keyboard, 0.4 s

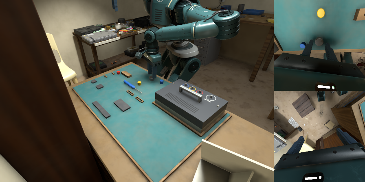R -167 170 1270, 0 100 0, 24 0 -97, 110. L 56 431 753, -1 100 0, -39 0 92, 42. Base. Camera 477, -4 58 81, 100 6 0

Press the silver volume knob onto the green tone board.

L> a1 f15 s2
